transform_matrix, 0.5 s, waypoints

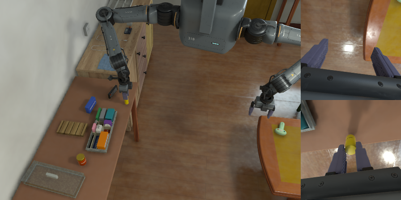R 342 -388 755, 0 0 -100, -97 -25 0, 23. L 187 399 746, 0 0 -100, -14 99 0, 94. Base. Camera 1331 202 1974, -62 -26 -74, -37 93 -2
right matrix: 0.253 -0.967 -0.004 0.342 -0.967 -0.253 0.001 -0.388 -0.002 0.004 -1.000 0.755; gripper: 0.023
left matrix: -0.990 -0.142 -0.001 0.187 -0.142 0.990 -0.002 0.399 0.001 -0.002 -1.000 0.746; gripper: 0.094
base: 0.000 0.000 0.000

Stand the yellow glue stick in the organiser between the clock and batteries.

right matrix: 0.253 -0.967 -0.006 0.403 -0.967 -0.253 0.000 -0.406 -0.002 0.005 -1.000 0.821; gripper: 0.021
left matrix: -0.990 -0.143 0.000 0.187 -0.143 0.990 -0.002 0.399 0.001 -0.002 -1.000 0.746
